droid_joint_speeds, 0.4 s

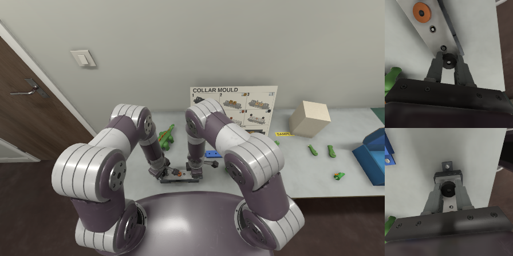R joints -33 43 45 93 -41 0 -21, 314 -27 63, -1 -1 -100, -100 -7 1, 28. L joints -11 25 72 83 38 -1 25, 315 144 64, 1 1 -100, -80 60 -1, 27. Torso joints 826. Base. Camera 14 0 911, 57 -2 -82, -3 -100 0

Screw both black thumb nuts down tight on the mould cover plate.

[0.01, -0.09, 0.15, -0.10, 1.06, 0.02, 0.97, 0.80, 0.00, 0.06, -0.09, 0.08, -1.07, -0.05, -0.97, 0.80, 0.000, 0.000, 0.000, 0.000]
